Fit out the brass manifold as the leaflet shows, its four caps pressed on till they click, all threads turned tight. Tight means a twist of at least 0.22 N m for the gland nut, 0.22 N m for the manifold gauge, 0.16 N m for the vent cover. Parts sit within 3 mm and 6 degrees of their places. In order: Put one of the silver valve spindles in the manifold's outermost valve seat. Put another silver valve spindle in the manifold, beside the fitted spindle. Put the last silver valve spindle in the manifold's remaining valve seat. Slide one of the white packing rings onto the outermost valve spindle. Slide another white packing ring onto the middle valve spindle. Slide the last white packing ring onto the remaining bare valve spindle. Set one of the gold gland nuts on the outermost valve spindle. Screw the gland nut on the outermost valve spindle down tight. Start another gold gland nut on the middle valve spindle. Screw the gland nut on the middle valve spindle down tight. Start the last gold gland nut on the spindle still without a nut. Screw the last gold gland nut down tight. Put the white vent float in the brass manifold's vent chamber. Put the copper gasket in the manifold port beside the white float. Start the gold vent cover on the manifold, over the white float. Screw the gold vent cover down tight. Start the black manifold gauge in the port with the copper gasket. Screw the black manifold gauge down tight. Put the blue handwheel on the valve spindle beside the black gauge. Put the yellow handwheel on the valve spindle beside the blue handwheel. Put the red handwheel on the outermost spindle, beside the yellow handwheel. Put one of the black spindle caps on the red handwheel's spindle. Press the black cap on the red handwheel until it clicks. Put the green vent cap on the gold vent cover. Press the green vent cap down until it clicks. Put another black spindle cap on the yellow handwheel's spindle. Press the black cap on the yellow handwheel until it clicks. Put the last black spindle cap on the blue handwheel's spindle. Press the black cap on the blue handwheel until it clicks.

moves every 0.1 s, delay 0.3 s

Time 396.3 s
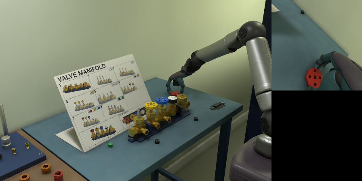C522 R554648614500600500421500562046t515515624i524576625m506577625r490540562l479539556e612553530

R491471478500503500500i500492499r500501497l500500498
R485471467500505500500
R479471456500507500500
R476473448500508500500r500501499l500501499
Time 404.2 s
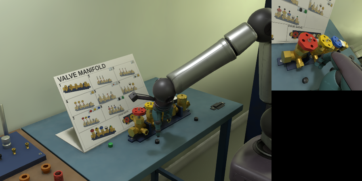C522 R521638498500600501508499600063t515507625i524586625m507586625r490540566l479539559e592535468

hold
R501507500t500505500i500494500m499494500
R501516500t500501500i500499500m499499500
R501520500t500505500i500497500m500497500r500500499l500500499
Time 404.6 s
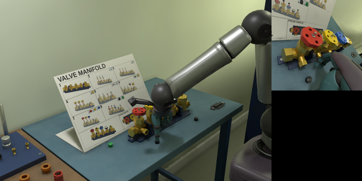C522 R520641498500600500510500599063t515507625i524586625m507586625r490540566l479539559e591535468

R501518500i500495500m500495500r500499500l501500500
R501511500i500495500m500495500r500500501l500500501
Rt500503500i500495500m500495500r500500501l500500501
R501501500t500504500m500497500
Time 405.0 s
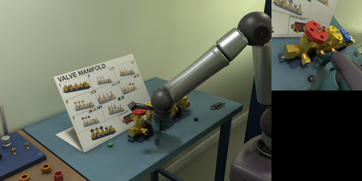C522 R520646498500600500510500599056t515511625i523582625m506582625r490540565l479539559e588536468

hold
Ri500498500m500499500
Rt500504500i500495500m500495500
Rt500505500i500495500
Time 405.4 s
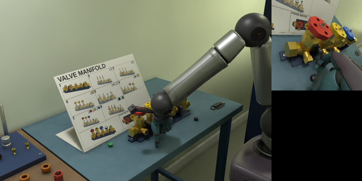C522 R520648498500600500510500599045t515516625i523576625m506576625r490540566l479539560e586537467

Rt500505500i500495500m500495500
Rt500506500i500495500m500495500
Rt500506500i500495500m500495500
Rt500506500i500495500m500495500
Rt500506500i500495500m500495500
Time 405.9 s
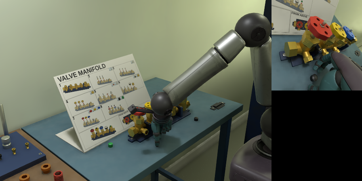C522 R520648498500600500510500599033t515522625i523570626m506570625r490540566l479539560e586537467

Rt500506500i500495500m500495500
Rt500506500i500494500m500495500
Rt500506500i500494500m500495500
Ri500494500m500495500
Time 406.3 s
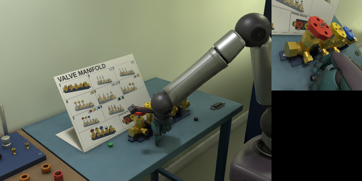C522 R520648498500600500510500599021t515528625i523564626m506564625r490540566l479539560e586537467

Rt500504498i500498499m500499499
Rt500509497i499497498m500498498r500500498l500500499
Rt501514496i499495498m500496498r500500497l501500497
R501498500t501513496i499494498m500494498r500500497
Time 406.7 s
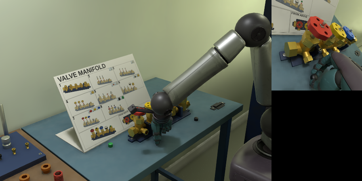C522 R520648498500600500510500599012t515532626i524558626m506559626r490540566l479539560e586537467

R501492500r500500497l501501497
R501485500m500494497r500500497
R502475500500499500500i498493498r500500497l500500498
R503466500500497500500t502511497r500500497l500500498
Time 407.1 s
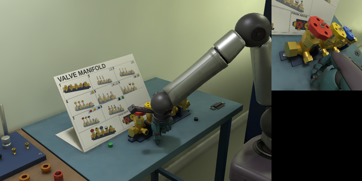C522 R520648498500600500510500599010t515535624i524559626m506560626r490540563l479539557e587537467

R503456502501494500500
R501449504501491501500r500501497l500501498
R496445507501488501500
R490445509500485500500
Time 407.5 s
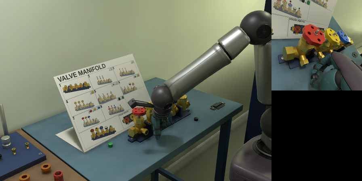C522 R521639498500600500508500600010t515534624i524559626m507560625r490540560l479540554e594534468

R483451512500484500500t501512496m499495498r499501499l500501498
R478459515500484500500
R472470518500485500500
R470479520500486500500r500501499
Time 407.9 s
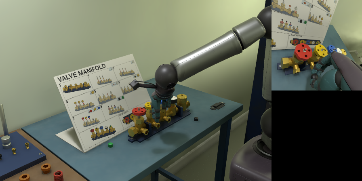C522 R518620500499600500493500600010t516534625i524559626m507559625r490541557l479541552e604531470

R471491518500487500500
R477500515500490500500
R486508509
R493513505500497501500
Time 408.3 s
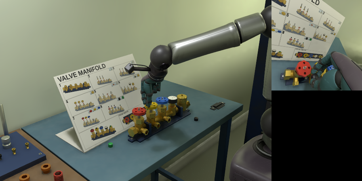C522 R508610507500600500475500597009t516534624i524559626m506560625r490542556l478542551e602532471

R498510501
hold
R502501500
hold
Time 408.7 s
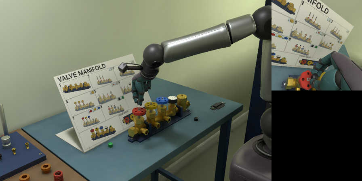C522 R503613510500600500468500595009t516534624i524559626m506560625r490542556l478542551e598533472

hold
hold
R501499498
R501500496
R501502496
